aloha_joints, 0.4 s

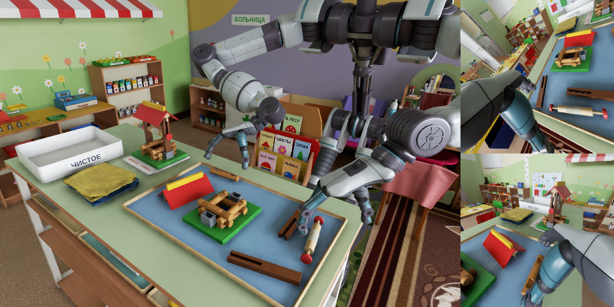R joints 82 53 -102 131 13 -106 166, 557 -241 74, 49 9 -87, 28 -96 6, 119, tips 21 -19 149, 30 135 150, 6 136 152. L joints 90 61 -83 107 70 -45 9, 705 230 144, 1 1 -100, -77 64 0, 119, tips 21 20 148, 30 -134 152, 6 -137 151. Torso joints 496. Camera 1239 387 563, -67 -60 -44, -67 75 1
[1.562, 1.056, -1.457, 1.859, 1.230, -0.781, 0.158, 1.00, 0.021, 0.020, 0.148, 0.030, -0.134, 0.152, 0.006, -0.137, 0.151, 1.430, 0.930, -1.783, 2.281, 0.234, -1.850, 2.904, 1.00, 0.021, -0.019, 0.149, 0.030, 0.135, 0.150, 0.006, 0.136, 0.152, 0.496]

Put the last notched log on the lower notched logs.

[1.562, 1.056, -1.457, 1.860, 1.228, -0.782, 0.160, 1.00, 0.021, 0.020, 0.148, 0.030, -0.139, 0.149, 0.005, -0.137, 0.151, 1.349, 0.942, -1.754, 2.285, 0.094, -1.846, 2.935, 1.00, 0.022, -0.020, 0.149, 0.030, 0.135, 0.149, 0.006, 0.136, 0.151, 0.496]
